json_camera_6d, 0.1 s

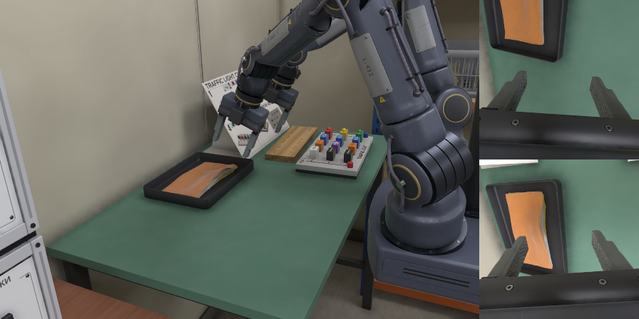R 75 -112 1265, -31 81 50, 84 48 -25, 81. L -20 -39 1090, -31 81 51, 84 48 -25, 80. Base. Camera 550, -4 -93 -37
{"right": {"position": [0.075, -0.112, 1.265], "rotation": [0.444, -0.342, 0.828, 0.840, 0.481, -0.252], "gripper": 0.081}, "left": {"position": [-0.020, -0.039, 1.090], "rotation": [0.443, -0.349, 0.826, 0.842, 0.478, -0.249], "gripper": 0.080}, "base": [0.000, 0.000, 0.000]}

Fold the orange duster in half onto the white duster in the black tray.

{"right": {"position": [0.112, -0.113, 1.243], "rotation": [0.444, -0.345, 0.827, 0.872, 0.379, -0.311], "gripper": 0.099}, "left": {"position": [0.012, -0.036, 1.059], "rotation": [0.442, -0.352, 0.825, 0.874, 0.376, -0.308], "gripper": 0.099}, "base": [0.000, 0.000, 0.000]}
